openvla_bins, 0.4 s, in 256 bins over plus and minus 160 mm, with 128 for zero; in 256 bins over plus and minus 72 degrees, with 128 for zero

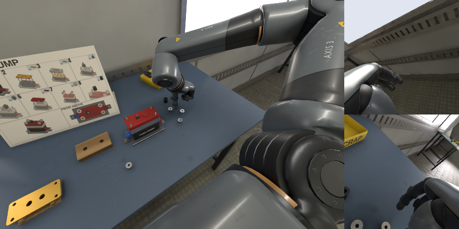R 40 -55 562, 1 67 74, 67 -55 49, 31, tips 17 14 124, 26 79 125, 6 44 75, -13 40 66. L -620 295 104, -1 67 74, 97 17 -14, 96, tips 17 13 122, 29 -106 123, 6 -107 125, -18 -107 121. Base. Camera 1286, 0 -67 -74

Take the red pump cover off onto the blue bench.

80 122 77 128 93 89 121 128 126 128 128 130 128 128 128 128 128 128 128 128 128 128 128 128 128 255 128 128 128 128 128 128 128 128 128 128 128 128 128 128 128
